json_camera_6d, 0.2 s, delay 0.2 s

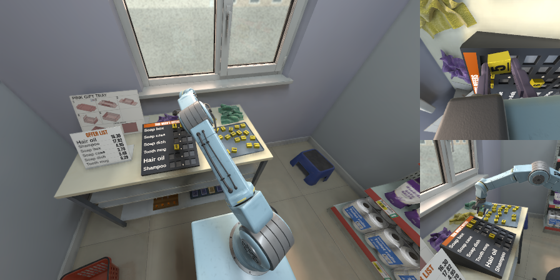R -125 -132 924, -5 51 86, 43 79 -44, 32. Camera 731, 0 -69 -73
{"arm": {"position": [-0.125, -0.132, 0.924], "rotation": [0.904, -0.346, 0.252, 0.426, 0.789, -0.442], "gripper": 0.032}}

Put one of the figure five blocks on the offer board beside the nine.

{"arm": {"position": [-0.155, -0.136, 0.945], "rotation": [0.977, -0.158, 0.146, 0.209, 0.863, -0.460], "gripper": 0.001}}
